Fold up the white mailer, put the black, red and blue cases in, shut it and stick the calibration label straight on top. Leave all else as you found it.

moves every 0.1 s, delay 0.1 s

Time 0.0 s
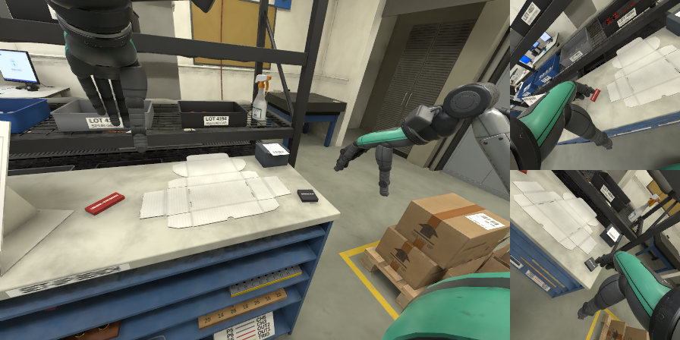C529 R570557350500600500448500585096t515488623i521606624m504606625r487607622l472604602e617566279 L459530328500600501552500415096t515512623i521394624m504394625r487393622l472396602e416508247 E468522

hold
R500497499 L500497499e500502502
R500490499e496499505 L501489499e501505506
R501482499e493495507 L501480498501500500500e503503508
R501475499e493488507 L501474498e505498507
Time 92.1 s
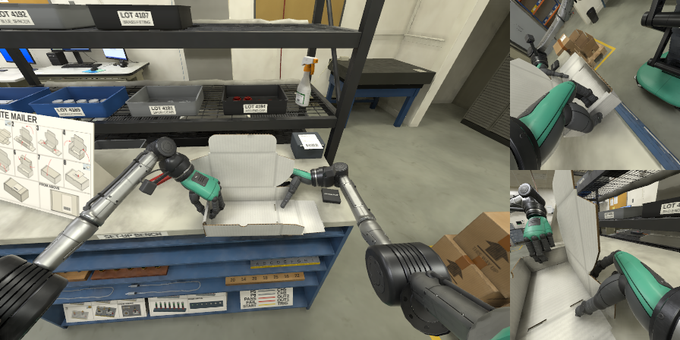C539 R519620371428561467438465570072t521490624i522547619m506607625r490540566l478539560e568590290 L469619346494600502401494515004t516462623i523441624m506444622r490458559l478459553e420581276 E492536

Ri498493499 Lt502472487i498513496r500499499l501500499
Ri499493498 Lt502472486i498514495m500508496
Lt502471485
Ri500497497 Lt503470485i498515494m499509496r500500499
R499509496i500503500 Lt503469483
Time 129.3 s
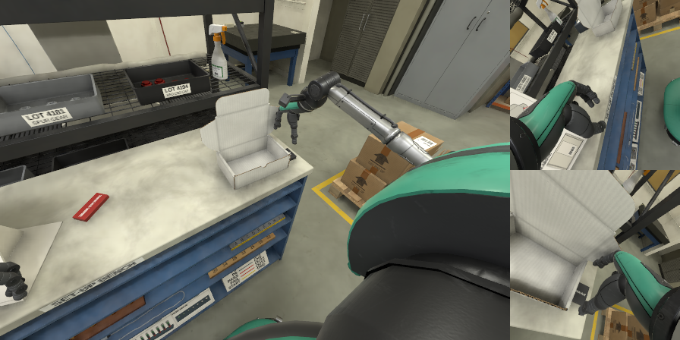C544 R532598397500600500454500589091t515493624i524597627m506601625r490540566l479540559e595568310 L407596268499600500471500404038t515479625i524427625m506427625r490460566l478461559e402571165 E467542

hold
R495500487504500502500t500503500i500504499m500497500
R489501473508499504500t500509500i500498499m500491500e519504477
R483501458513498507500t500511500i500494499m500488500e517524462
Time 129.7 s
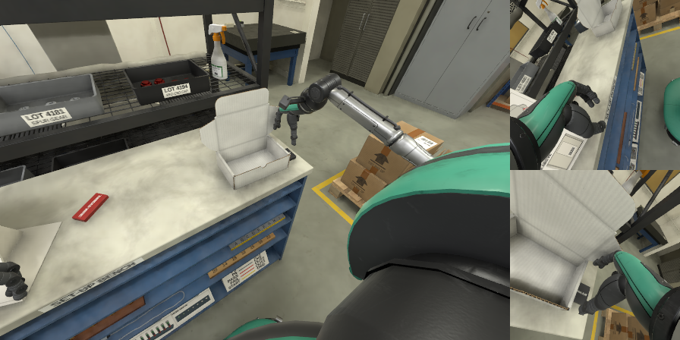C544 R531598393498600504454496589088t515495625i524598627m506599625r490540566l479540559e596568308 L407596268499600500471500404038t515479625i524427625m506427625r490460566l478461559e402571165 E467542

R480501450516498509500t500511500m500488500e511538451
R480503446517498510500t500511500m500488500e507542442
R480505449516499509500t500511500i500495499m500488500e502535441
R482515467512499506500t500510500i500491500m500489500
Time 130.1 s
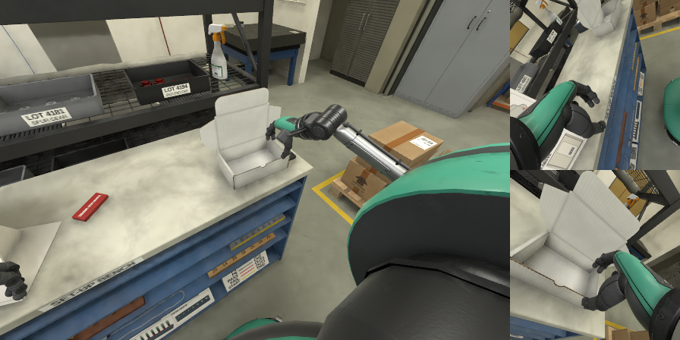C544 R523598375486596525454471584062t515510625i524591626m506583625r490540566l479540559e602579290 L407596268499600500471500404038t515479625i524427625m506427625r490460566l478461559e402571165 E467542

R486525487507499504500t500509500i500490500m500495500
R491529501t500502500i500490500m500496500
R495526505t500502500i500490500m500498500
R497523504t500502500i500495500
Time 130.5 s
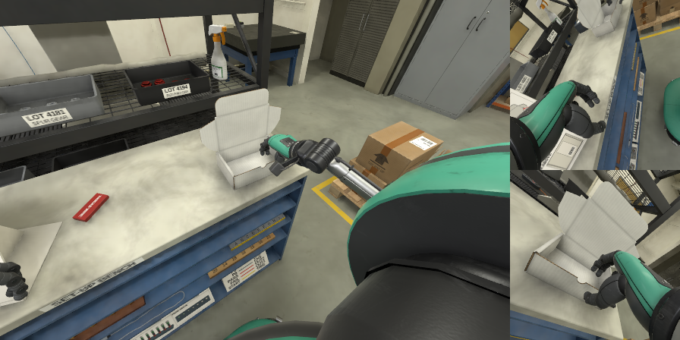C544 R518608370481592534455461581043t515518625i523578626m506574625r490540566l479540559e600588277 L407596268499600500471500404038t515479625i524427625m506427625r490460566l478461559e402571165 E467542

R498522503t500503499m500498499
R499514501t500509498i500496499m500496499r500500498l500500499
Rt499500500i500498499m500501500r499500500l500499501
R500500500m500502501
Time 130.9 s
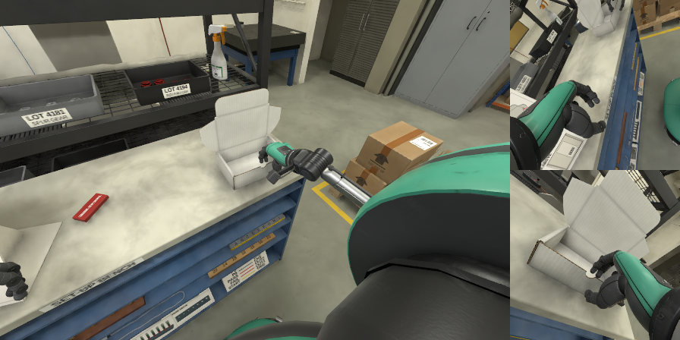C544 R517615371481592533455461581033t515524624i523573625m506571625r490540565l479540559e597591276 L407596268499600500471500404038t515479625i524427625m506427625r490460566l478461559e402571165 E467542

Rt500496501r500500501l500500501
hold
Rt500505500i500497501m500495500
Rt500506500
Rt500506500i500496500m500494500
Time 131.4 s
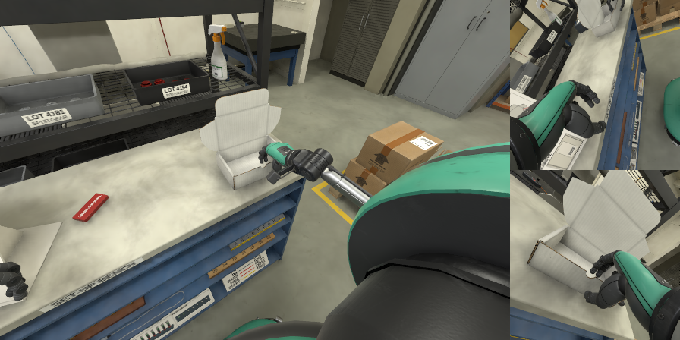C544 R517615371481592533455462581037t515520625i524573625m506573626r490540566l479539560e597591276 L407596268499600500471500404038t515479625i524427625m506427625r490460566l478461559e402571165 E467542

Rt500505500i500494500m500494500
Rt500504500i500494500m500494500
Rt500504500i500494500m500494500
Rt500504500i500494500m500494500
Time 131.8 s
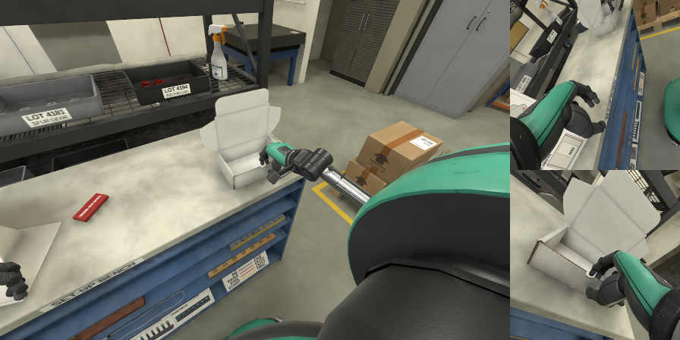C544 R517615371481592533455461581023t515528625i524567626m506565626r490540566l479539560e597591276 L407596268499600500471500404038t515479625i524427625m506427625r490460566l478461559e402571165 E467542

Rt500504500i500494500m500494500
Rt500505500i500494500m500494500
Rt500505500i500493500m500494500
Rt500505500i500493500m500494500
